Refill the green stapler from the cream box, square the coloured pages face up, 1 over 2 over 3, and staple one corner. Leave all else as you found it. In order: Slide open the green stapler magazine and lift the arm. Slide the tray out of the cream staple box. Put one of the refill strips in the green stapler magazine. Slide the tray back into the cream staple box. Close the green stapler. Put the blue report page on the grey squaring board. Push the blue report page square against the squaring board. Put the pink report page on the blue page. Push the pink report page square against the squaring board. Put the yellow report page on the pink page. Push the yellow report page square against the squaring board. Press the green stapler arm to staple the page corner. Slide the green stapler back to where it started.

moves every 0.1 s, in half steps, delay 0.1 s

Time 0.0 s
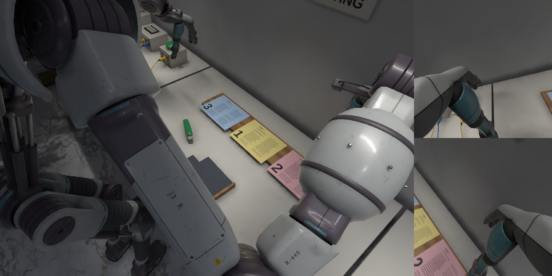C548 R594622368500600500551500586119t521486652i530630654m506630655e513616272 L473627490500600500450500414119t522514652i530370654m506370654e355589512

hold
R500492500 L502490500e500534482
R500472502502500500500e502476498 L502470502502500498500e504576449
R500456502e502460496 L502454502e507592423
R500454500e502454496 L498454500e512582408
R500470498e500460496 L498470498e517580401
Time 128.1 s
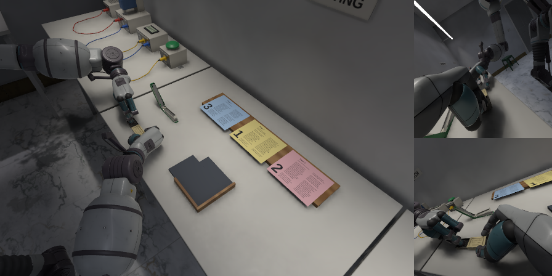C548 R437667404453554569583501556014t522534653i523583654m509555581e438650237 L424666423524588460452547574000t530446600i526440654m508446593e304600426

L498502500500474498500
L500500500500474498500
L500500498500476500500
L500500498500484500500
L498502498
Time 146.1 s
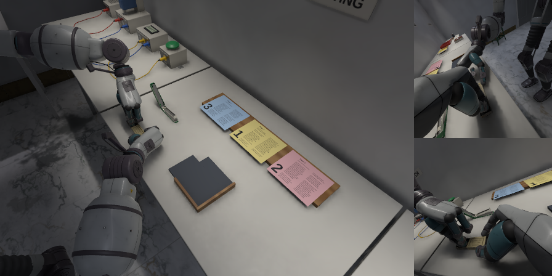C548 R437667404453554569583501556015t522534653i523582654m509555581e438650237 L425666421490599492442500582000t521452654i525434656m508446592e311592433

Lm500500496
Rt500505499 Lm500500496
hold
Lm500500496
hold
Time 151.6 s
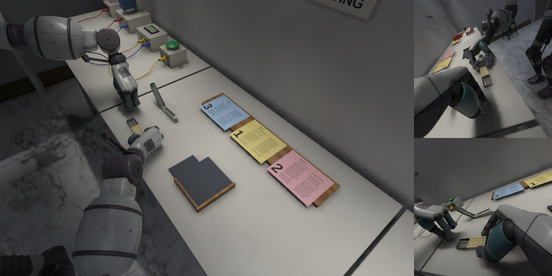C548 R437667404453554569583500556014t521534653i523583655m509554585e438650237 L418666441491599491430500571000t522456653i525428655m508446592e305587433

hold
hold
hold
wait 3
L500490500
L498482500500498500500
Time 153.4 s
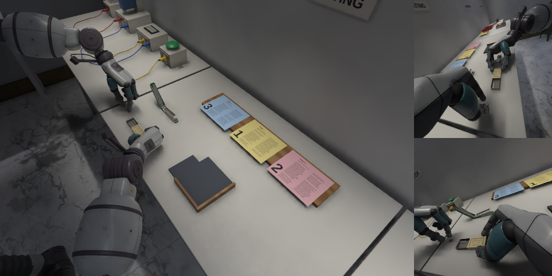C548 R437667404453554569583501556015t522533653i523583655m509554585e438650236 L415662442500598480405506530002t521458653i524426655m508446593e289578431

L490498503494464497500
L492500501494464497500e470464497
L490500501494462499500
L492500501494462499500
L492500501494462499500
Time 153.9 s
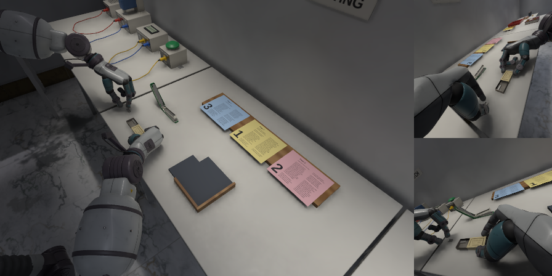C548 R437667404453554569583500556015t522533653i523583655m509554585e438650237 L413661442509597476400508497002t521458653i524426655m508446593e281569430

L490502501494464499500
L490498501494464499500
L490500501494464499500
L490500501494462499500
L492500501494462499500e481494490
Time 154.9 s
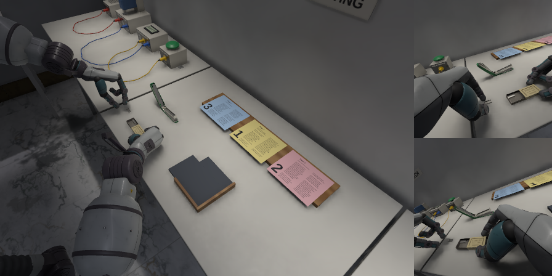C548 R437667404453554569583500556015t522533653i523583655m509554585e438650237 L410661443526594476420507440002t521458653i524426655m508446593e273562427

L500502502
hold
hold
hold
Lt500506501i499492501
Lt500522503i498474503
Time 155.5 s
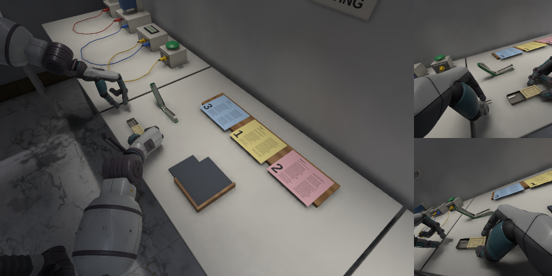C548 R437667404453554569583500556015t522533653i523583655m509554585e438651237 L410661443526594476420507440002t521458653i524425655m508446593e273563427

Lt500537502i498461501
Lt500546498i499458497
Lt501534496i500471495
Lt500519496i500485496
Lt500507498
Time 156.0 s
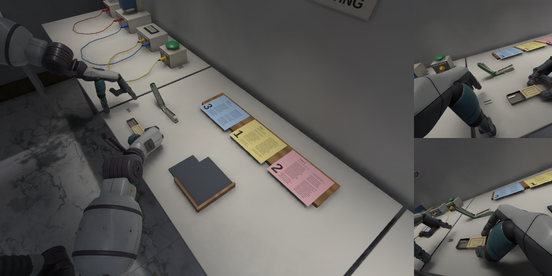C548 R437667404453554569583500556015t522533653i523583655m509554585e438651237 L410661443526594476420507440080t522510653i522374654m508446593e273563427

hold
hold
Lt500494501i500502500
Lt500490501i500505501
Lt500488501i500507501
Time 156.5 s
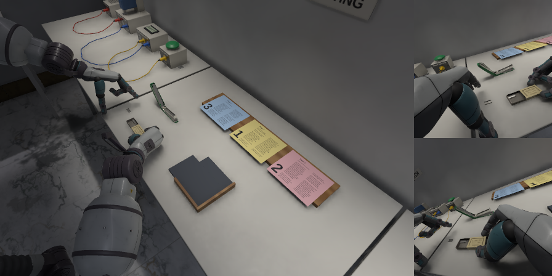C548 R437667404453554569583500556015t522533653i523583655m509554585e438651237 L410661443526594476420507440076t522507653i522376655m508446593e273563427

Lt500489500i500506500
Lt500490500i500506499
Lt500490500i500506499
Lt500491499i500507499
Lt500490494i499508500
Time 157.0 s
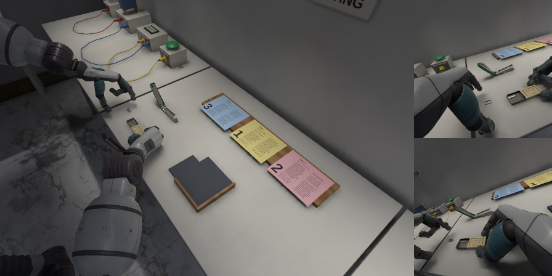C548 R437667404453554569583500556015t522533653i523583655m509554585e438651237 L410661443526594476420507440053t522491653i522388655m508446593e273563427

Lt502489486i500510496
Lt502490483i501510490
Lt501494486i502510485
Lt500494493i502509485
Lt500492498i502509491
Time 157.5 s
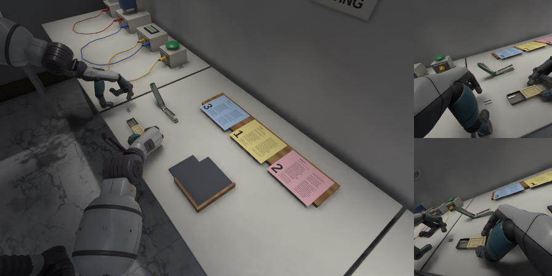C548 R437667404453554569583500556015t522533653i523583655m509554585e438651237 L410661443526594476420507440029t524476634i524407639m508446593e273563427

Lt501490499i502509496
Lt500492500i501509499
Lt500496500
Lt500501500i501505500
Lt500501500
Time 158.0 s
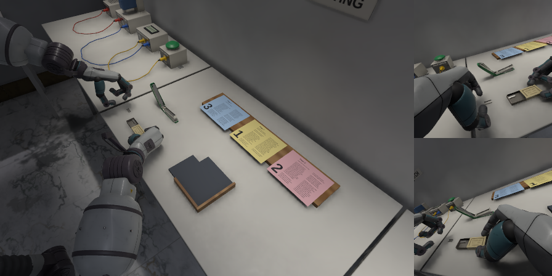C548 R437667404453554569583500556015t522533653i523583655m509554585e438651237 L410661443526594476420507440014t524466633i526418635m508446593e273563427

Lt500499500i500502500
Lt500496500i500501500
Lt500499499i500502499
Rt499503499 Lt501495498i501506498m500500497
Lt500498500i500500501m500500501
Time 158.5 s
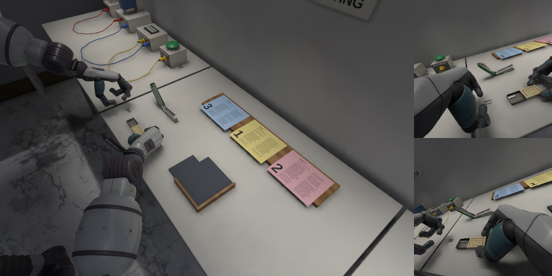C548 R437667404453554569583500556015t522533653i523583655m509554585e438651237 L410661443526594476420507440010t524464633i526422634m508446592e273563427

Lt500498500i500502500m500500499
Lt500501501i500497501m500500502
Li500498500
Lm500500501
L500500500498500498500
L506508499491502493500
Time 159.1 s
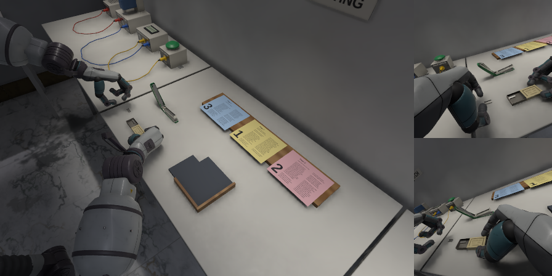C548 R437667404453554569583500556015t521534653i523583655m509554585e438651237 L410661443526594476420507440009t524463633i526421635m509446593e273562427

L512514501483506488500
L514516502480506486500
L513512507483504488500
L509512505485504490500
L509512505487502491500
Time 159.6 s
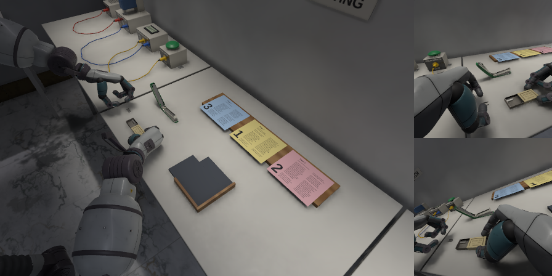C548 R437667404453554569583501556015t521534653i523583655m509554585e438651237 L413664443533586463419506442010t524463633i526421635m509446593e277564429

L508514503487502491500
L510516503487504489500
L508520501489504489500
L504520502493502493500
L502518500
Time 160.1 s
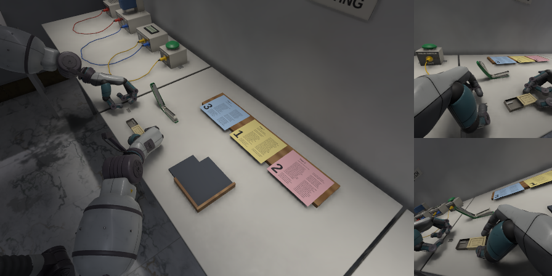C548 R437667404453554569583501556014t521534653i523583655m509554585e438651237 L415668443539579452417507444010t524463633i526421635m509446593e277576425

hold
hold
hold
hold
L500502500
Rt501503500 L500504500
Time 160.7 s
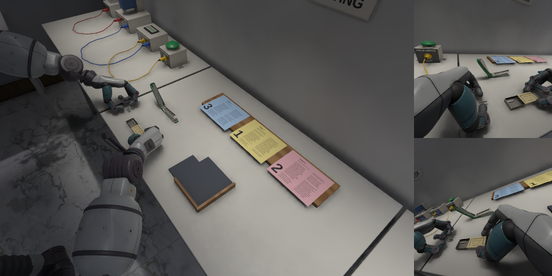C548 R437667404453554569583500556014t521534653i523583655m509554585e438650237 L415669443540578452418507444010t524463633i526421635m509446593e277578425

L500506500
L500508500
L500508500
L500506500
L500500500
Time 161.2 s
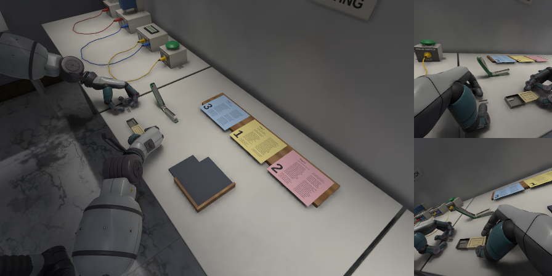C548 R437667404453554569583500556014t522534653i523583655m509554585e438650237 L415671443539578452417507444009t525463633i526421635m509446593e277579424

Lt499500500
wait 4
Lt500499500i500501500
Lt500495500i500505500
hold
Li501505500
Lt500498500i501505500
Lt500498500i501505500
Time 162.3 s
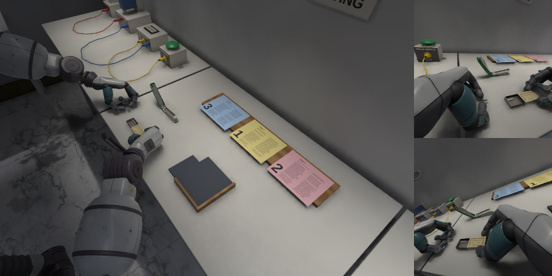C548 R437667404453554569583500556014t522534653i523583655m509554585e438650237 L416671443539578452418507444002t524458633i527426635m509446593e277579424

Lt500497500i500505500
Lt500496500i500505500
Lt500496500i500505500
Lt500500499i500501499
Lt500499499i501502498m500500497
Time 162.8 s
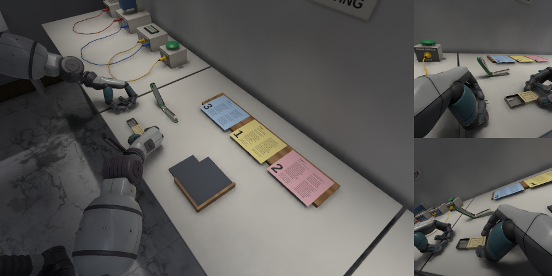C548 R437667404453554569583500556014t522534653i523583655m509554585e438650237 L416671443540578452418507444000t524456634i527432637m509446593e277579424

L500502500m500501496
Lt500497499i500503499m500501496
L500502500m500500496
hold
hold
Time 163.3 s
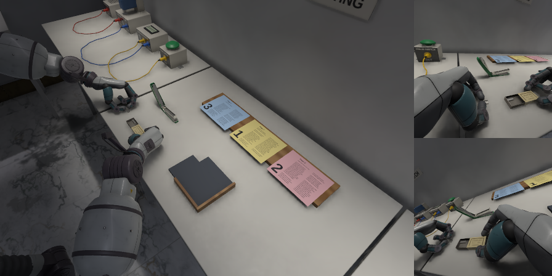C548 R437667404453554569583500556014t522534653i523583655m509554585e438650237 L416671443539578452418507444000t524456633i527432636m509446587e277579424

hold
hold
hold
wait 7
L500496500
L500492500
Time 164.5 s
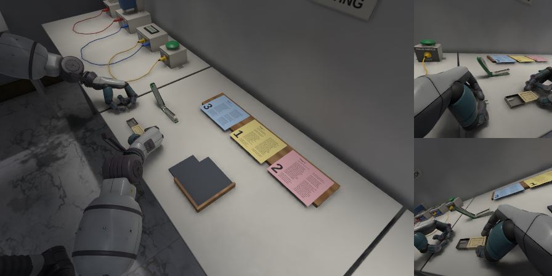C548 R437667404453554569583500556014t522534653i523583655m509554585e438651236 L415671443539578452418507444000t524456634i527432636m509446587e277579424

L500486502
L500484500
L500482500
L500484500
L500488500
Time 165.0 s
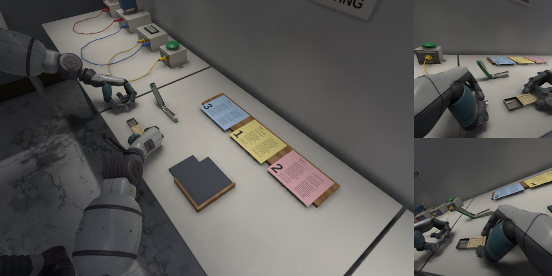C548 R437667404453554569583500556014t522534653i523583655m509554585e438650237 L415667443539578452418507444000t524456634i527432636m509446587e276575425

L500496500
hold
hold
L502496500509508495500
L502494498521518490500
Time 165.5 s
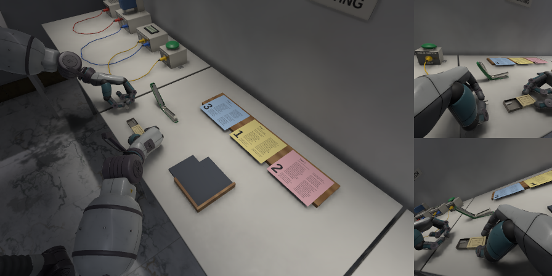C548 R437667404453554569583501556014t522534653i523583655m509554585e438650236 L416666443540579453417510446000t524456634i527432636m509446587e276576425

L502494496527522487500
L502492496528522485500
L502492498526522485500
L502492498526522485500
L502494498526522485500e495538474
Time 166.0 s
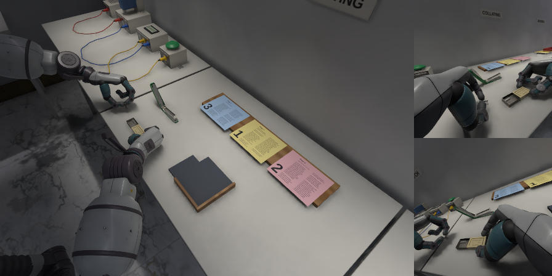C548 R437667404453554569583501556014t522534653i523583655m509554585e438650236 L416664443541584466410531469000t524456634i527432636m509446587e273586417

L502494496527522487500
L502494498527522487500
L502494498527524487500
L500496496526524485500
L502492496526522485500
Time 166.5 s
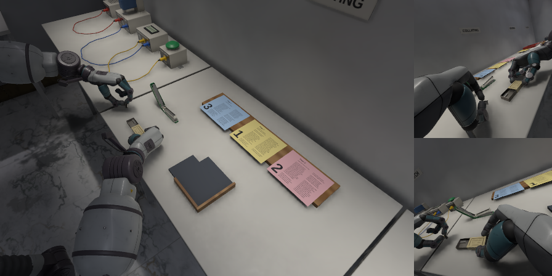C548 R437667404453554569583501556014t522534653i523583655m509554585e438650236 L417662443546586478412547498000t524456634i527432636m509446587e272596411

L502494496527522487500
L502494498527522487500
L502496498527522487500
L502496498527522487500
L502496498527524487500
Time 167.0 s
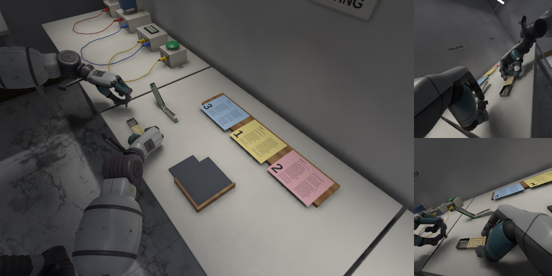C548 R437667404453554569583500556014t522534653i523583655m509554585e438650237 L417661442553584489421554528000t524456634i527432636m509446587e274605405

L502498498527524487500e513520492
L502502496527522487500
L502502498526522485500
L500504498527524487500
L500504498527522487500
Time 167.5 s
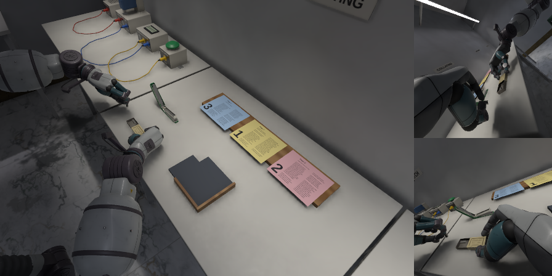C548 R437667404453554569583500556014t522534653i523583655m509554585e438650237 L418661442562578497437553557000t524456634i527432636m509446587e278611402

L502506498527522487500
L502506498527522487500e514510502
L502504500527522487500
L500506500527522487500
L500506498527524487500
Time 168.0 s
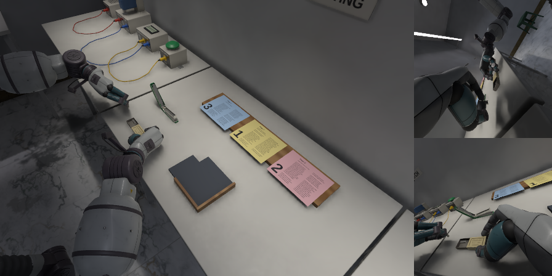C548 R437667404453554569583500556014t522534653i523583655m509554585e438651237 L418662442572570502457542580000t524456634i527432636m509446587e281614401

L502504498527524487500
L502504500527522487500
L502506500527522487500
L500506500527522487500
L502506500527522487500e511498509
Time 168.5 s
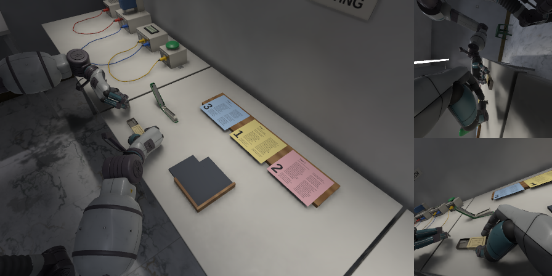C548 R437667404453554569583500556014t522534653i523583655m509554585e438651237 L419663441580559502479525595000t524456634i527432636m509446587e285617402

L502506500527522487500
L502506500525522489500
L500512498517516492500
L500512500509508495500
L498512500504502500500
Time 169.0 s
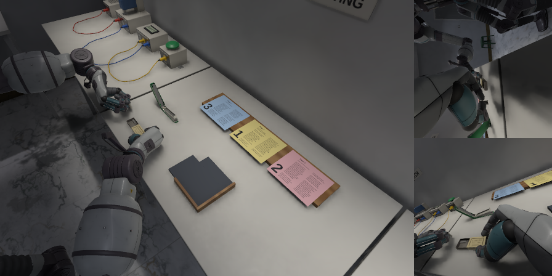C548 R437667404453554569583501556014t522534653i523583655m509554585e438650237 L419665441586551499496508600000t524456634i527432636m509446587e288617403

L496508500
L492506501
L490504501
L490504499
L490504499
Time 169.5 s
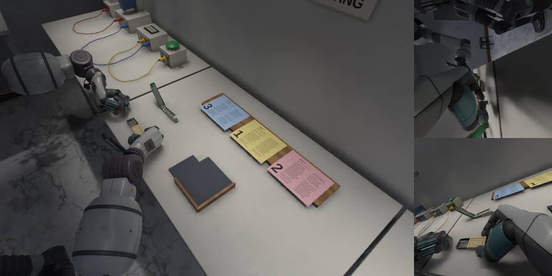C548 R437667404453554569583500556014t522534653i523583655m509554585e438650236 L417666441585552500496507600000t524456634i527432636m509446587e287617402

L490504499
L490502499
L490504499
L490504499
L490504499
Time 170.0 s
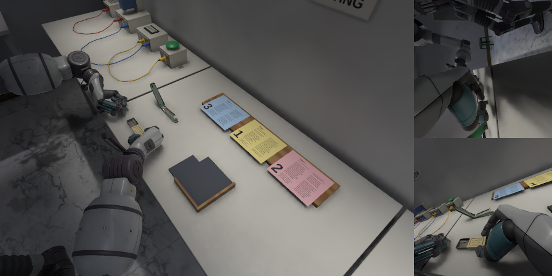C548 R437667404453554569583500556014t522534653i523583655m509554585e438650236 L415667441585552500496507600000t524456634i527432636m509446587e285617401

L488504499
L488504501
L490504501
L490504501
L490504499
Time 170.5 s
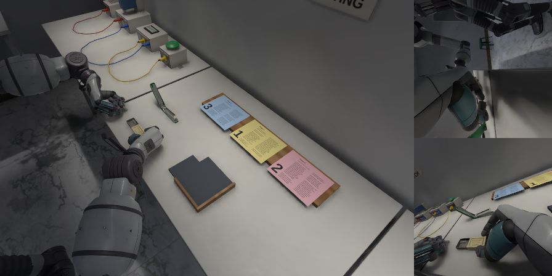C548 R437667404453554569583500556014t522534653i523583655m509554585e438650236 L412668441585552499496507600000t524456634i527432636m509446587e283616400

hold
hold
hold
Rt499503499i500496499 Lt501498499i500501499m500500499
Lt500499500i500500501m500499500
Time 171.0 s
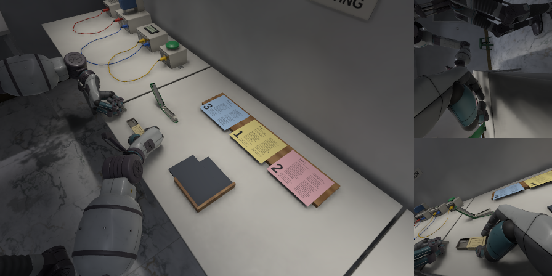C548 R437667404453554569583500556014t522534653i523583655m509554585e438650237 L411668441585552500496507600000t524456634i527432636m509446586e283616400

Lt500501500i500499500m500500501
Lm500500501
Lt500502500i500498499
Lt500505500i499493500m500500502
Lt501507500i499490500m500500503
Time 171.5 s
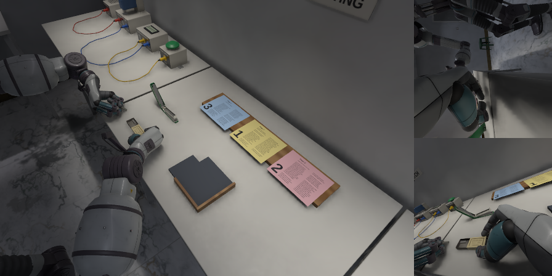C548 R437667404453554569583501556014t522533653i523583654m509554585e438650237 L411668441585552499496507600001t524458634i527429636m509446588e283616400

Lt500506500
Lt500503500m500500504
Lt500500499
Lt500499500
hold
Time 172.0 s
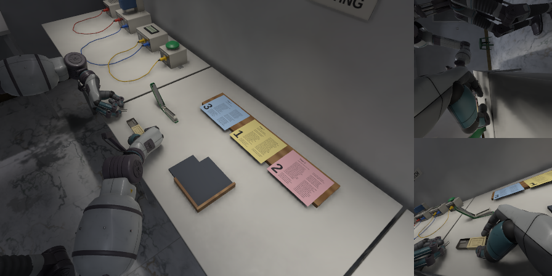C548 R437667404453554569583501556014t522533653i523583654m509554585e438650237 L411668441585552499496507600009t524463633i526421636m509446593e283616400

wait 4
L496488500499502512500
L494476501499500524500
L496472502495494527500e488454538
L496482500489488525500
L498486502484480522500
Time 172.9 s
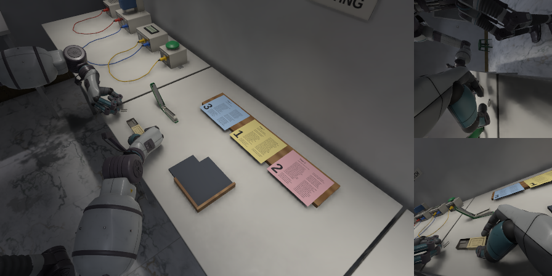C548 R437667404453554569583500556014t521533653i523583654m509554585e438650237 L410665441576564500492509599009t524463633i526421636m509446593e280608406

L498488502482474518500
L498492502482470516500
L498492504482470516500
L498492504482470516500
L498490504482470516500
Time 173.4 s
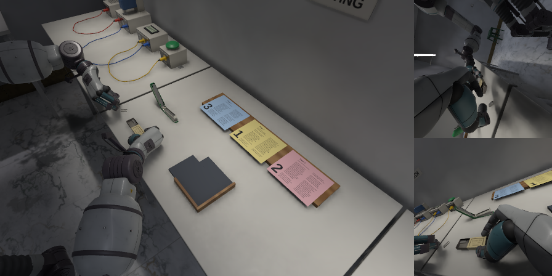C548 R437667404453554569583501556014t521533653i523583654m509554585e438650236 L409663442564577506466521592009t524463633i526421636m509446593e276604407

L500492502482472516500e483474508
L498492502482472516500
L498492504482472516500
L500492504484470516500
L501492506484470516500
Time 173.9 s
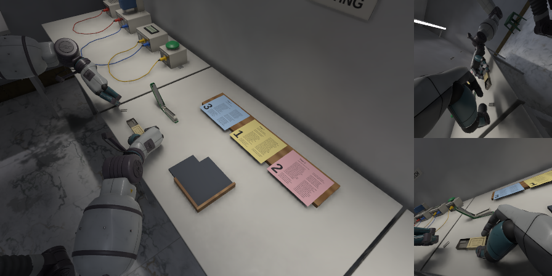C548 R437667404453554569583501556014t521533653i523583654m509554585e438650236 L408661443549587507440528575009t524463633i526421636m509446593e273597410

L498492504482470516500
L499492506482472516500
L500494504482472516500
L501492506482470516500e495458525
L499492506482470516500
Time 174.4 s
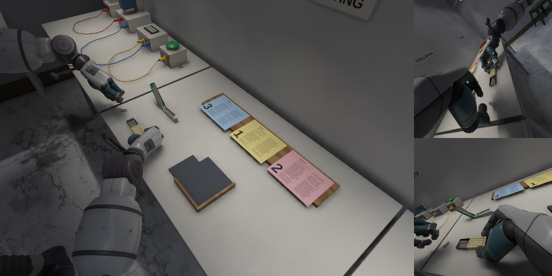C548 R437667404453554569583500556014t521533653i523583654m509554585e438650236 L408659444534594504418527551009t524463633i526421636m509446593e271588415

L499492506482472516500
L501492506482472516500
L501494506482470518500
L501494506482470518500
L499492506482470516500
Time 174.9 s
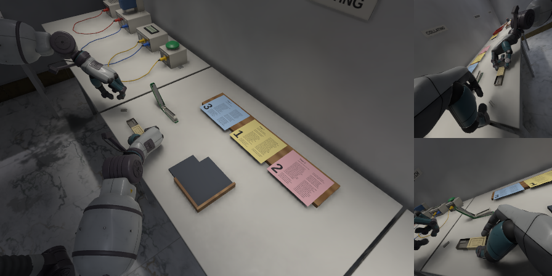C548 R437667404453554569583500556014t521533653i523583654m509554585e438651237 L407658445518598494404519522009t524463633i526421636m509446593e272578421

L499494506482472516500
L499492506484472516500
L499494506482470518500
L499494508482470518500
L499496508484472516500
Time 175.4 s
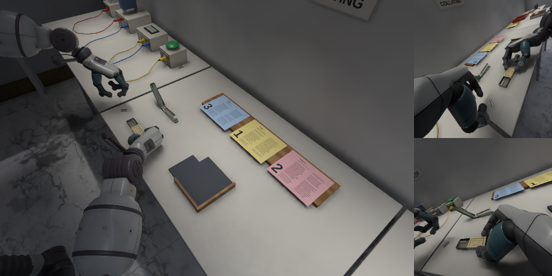C548 R437666404453554569583500556014t521533653i523583654m509554585e438651237 L406656446506598481400505494009t524463633i526421636m509446593e274573424

L500496504489484509500
hold
L500500500500500500500
hold
hold
